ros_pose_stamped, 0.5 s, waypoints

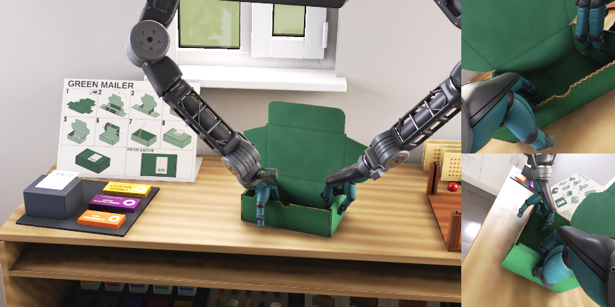R -38 -163 53, 2 6 -100, 16 98 7, 3, tips 15 40 122, 24 57 125, 5 59 124, -10 43 56. L -66 15 20, -4 -11 -99, -100 8 3, 73, tips 14 -2 124, 24 -91 126, 7 -90 125, -10 -40 66. Base. Camera -1631 -410 867, 88 30 -38, 32 -95 1
right_pose: {position: {x: -0.0379, y: -0.1628, z: 0.0532}, orientation: {x: 0.082, y: 0.996, z: 0.033, w: 0.005}}
right_gripper: {position: 0.0030}
right_thumb: {thumb_x: 0.0146, thumb_y: 0.0403, thumb_z: 0.1222}
right_index: {index_x: 0.0241, index_y: 0.0572, index_z: 0.1247}
right_middle: {middle_x: 0.0054, middle_y: 0.0595, middle_z: 0.1235}
right_ring: {ring_x: -0.0100, ring_y: 0.0429, ring_z: 0.0560}
left_pose: {position: {x: -0.0665, y: 0.0146, z: 0.0199}, orientation: {x: 0.679, y: -0.731, z: 0.027, w: 0.053}}
left_gripper: {position: 0.0731}
left_thumb: {thumb_x: 0.0145, thumb_y: -0.0024, thumb_z: 0.1242}
left_index: {index_x: 0.0236, index_y: -0.0906, index_z: 0.1257}
left_middle: {middle_x: 0.0068, middle_y: -0.0904, middle_z: 0.1248}
left_ring: {ring_x: -0.0099, ring_y: -0.0401, ring_z: 0.0660}
base: {forward: 0.0000, left: 0.0000, turn_left: 0.000}

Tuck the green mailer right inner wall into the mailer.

right_pose: {position: {x: -0.0388, y: -0.1637, z: 0.0556}, orientation: {x: 0.082, y: 0.996, z: 0.033, w: 0.005}}
right_gripper: {position: 0.0000}
right_thumb: {thumb_x: 0.0198, thumb_y: 0.0739, thumb_z: 0.1043}
right_index: {index_x: 0.0192, index_y: 0.0372, index_z: 0.1162}
right_middle: {middle_x: 0.0048, middle_y: 0.0452, middle_z: 0.1174}
right_ring: {ring_x: -0.0100, ring_y: 0.0429, ring_z: 0.0559}
left_pose: {position: {x: -0.0666, y: 0.0149, z: 0.0075}, orientation: {x: 0.676, y: -0.733, z: 0.014, w: 0.072}}
left_gripper: {position: 0.0800}
left_thumb: {thumb_x: 0.0144, thumb_y: -0.0025, thumb_z: 0.1244}
left_middle: {middle_x: 0.0084, middle_y: -0.1036, middle_z: 0.1278}
left_ring: {ring_x: -0.0099, ring_y: -0.0401, ring_z: 0.0661}
base: {forward: 0.0001, left: -0.0002, turn_left: 0.000}
